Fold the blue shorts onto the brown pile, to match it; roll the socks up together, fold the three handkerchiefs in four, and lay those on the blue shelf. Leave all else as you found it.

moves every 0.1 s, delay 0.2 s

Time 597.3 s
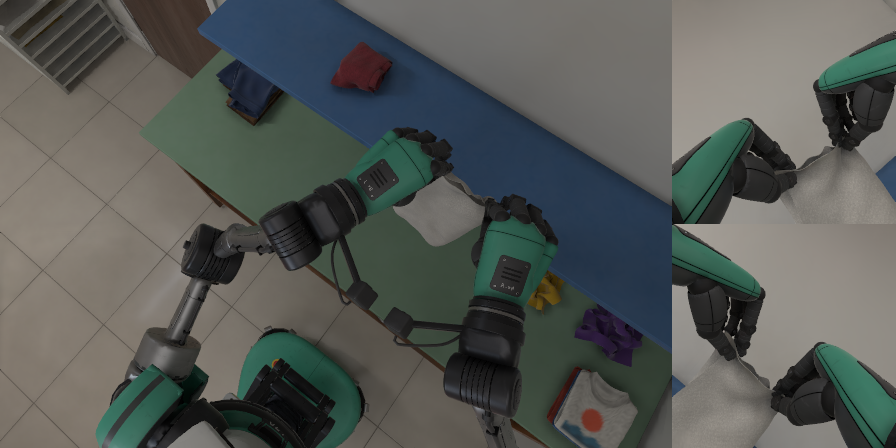C574 R550620297525564572521423561000t516538625i521549625m504548626r487547622l472549610e558671199 L532617311566564541446577467000t516462625i520449626m505451626r487453622l472451609e440676297

B530528498
B526524499
B521520499
B516515499
B510509499
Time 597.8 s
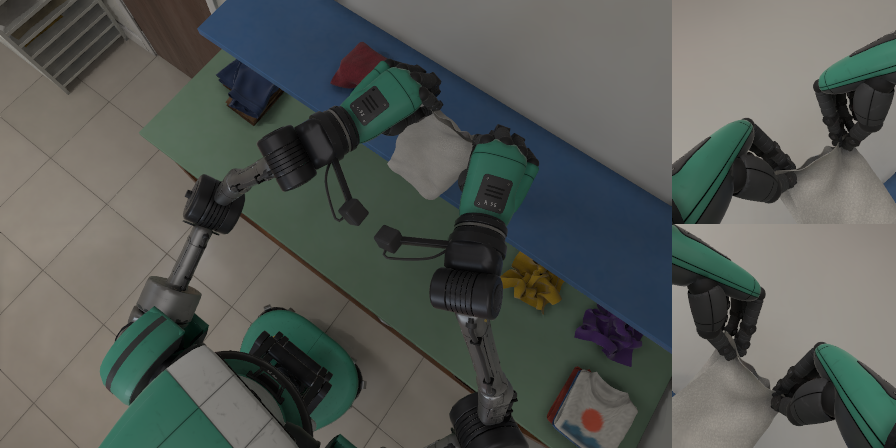C574 R548620319526564572521424561000t516538625i521549625m504548626r487547622l472549610e557671218 L531617333566564540446577467000t516462625i520449626m505451626r487453622l472451609e439676317

hold
hold
hold
hold
hold
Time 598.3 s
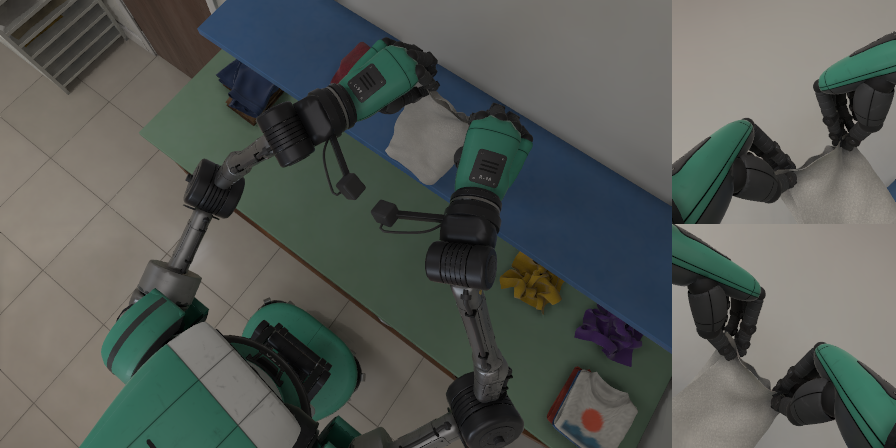C574 R548620322526564572521423561000t516538625i521549625m504548626r487547622l472549610e556671222 L531617336566564540445577467000t516462625i520449626m505451626r487453622l472451609e438676321

hold
hold
hold
hold
hold
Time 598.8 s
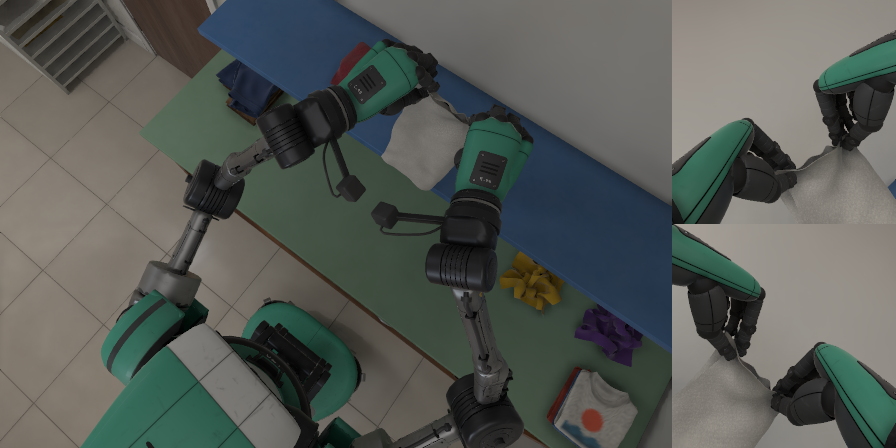C574 R548620323526564572521423561000t516538625i521549625m504548626r487547622l472549610e556671222 L530617337566564540445577467000t516462625i520449626m505451626r487453622l472451609e438676321

L500500500
hold
hold
L499499500
hold
